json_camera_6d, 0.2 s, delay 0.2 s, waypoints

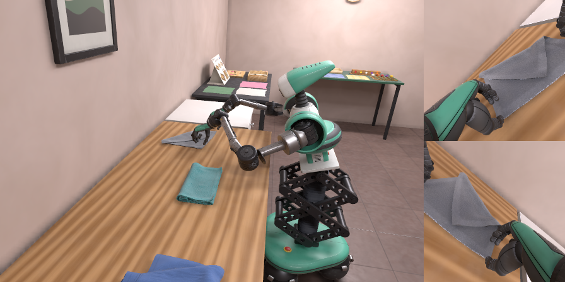R 17 -89 2019, -11 91 40, -97 -19 15, 33, tips 15 23 124, 23 70 125, 6 71 125, -10 40 66, -21 39 60. L -65 4 1793, -14 90 41, 91 28 -32, 33, tips 15 -23 124, 24 -70 125, 6 -70 125, -10 -40 66, -22 -39 60. Base. Camera 1540, 3 -92 -39
{"right": {"position": [0.017, -0.089, 2.019], "rotation": [-0.211, 0.368, -0.906, -0.971, -0.186, 0.150], "gripper": 0.033, "thumb": [0.015, 0.023, 0.124], "index": [0.023, 0.070, 0.125], "middle": [0.006, 0.071, 0.125], "ring": [-0.010, 0.040, 0.066], "little": [-0.021, 0.039, 0.060]}, "left": {"position": [-0.065, 0.004, 1.793], "rotation": [0.402, -0.332, 0.853, 0.905, 0.284, -0.316], "gripper": 0.033, "thumb": [0.015, -0.023, 0.124], "index": [0.024, -0.070, 0.125], "middle": [0.006, -0.070, 0.125], "ring": [-0.010, -0.040, 0.066], "little": [-0.022, -0.039, 0.060]}, "base": [0.000, 0.000, 0.000]}

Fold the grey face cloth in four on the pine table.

{"right": {"position": [0.018, -0.075, 2.025], "rotation": [-0.210, 0.367, -0.906, -0.971, -0.186, 0.150], "gripper": 0.033, "thumb": [0.015, 0.022, 0.124], "index": [0.024, 0.071, 0.126], "middle": [0.006, 0.071, 0.125], "ring": [-0.010, 0.040, 0.066], "little": [-0.021, 0.039, 0.060]}, "left": {"position": [-0.062, 0.018, 1.801], "rotation": [0.406, -0.334, 0.851, 0.909, 0.249, -0.335], "gripper": 0.032, "thumb": [0.015, -0.023, 0.124], "index": [0.024, -0.071, 0.125], "middle": [0.006, -0.071, 0.125], "ring": [-0.010, -0.040, 0.066], "little": [-0.021, -0.039, 0.060]}, "base": [0.000, 0.000, 0.000]}
